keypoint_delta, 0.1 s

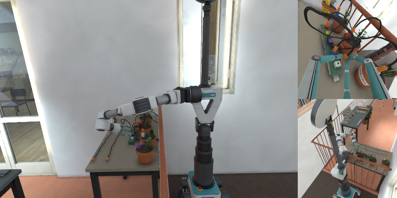R -179 637 1316, 64 49 58, 71 -9 -70, 6, tips 0 -21 197, 2 1 200, -4 1 201. Base. Camera 746, -2 27 96, 100 6 0

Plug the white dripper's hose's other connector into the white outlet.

R500502500468505530531497469t500528491i461478475m543477473 B500500500
